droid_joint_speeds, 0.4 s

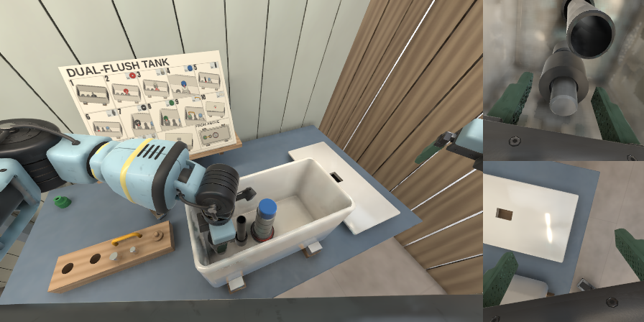R joints 146 87 -107 124 -100 98 79, 408 -472 331, 24 -24 -94, -70 -71 0, 110. L joints 112 20 -104 119 -96 84 29, 349 61 148, -4 11 -99, -94 -33 0, 67. Torso joints 428. Base. Head -1 47. Camera 182 -1 617, 68 -1 -73, -2 -100 0

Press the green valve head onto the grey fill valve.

[0.01, 0.00, 0.01, 0.00, 0.01, 0.01, 0.00, 0.00, 0.38, 0.16, 0.33, 0.14, 0.50, 0.23, 0.03, 0.39, -0.003, 0.000, 0.000, 0.000, 0.00, 0.00]
